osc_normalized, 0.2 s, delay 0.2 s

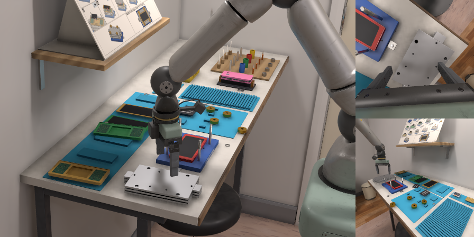R 501 108 71, -4 -3 -100, -61 79 0, 107. Camera 67 1387 839, 28 -86 -43, -94 -33 5

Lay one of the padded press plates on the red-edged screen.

[0.006, 0.031, -0.024, 0.020, -0.014, -0.032, -0.94]
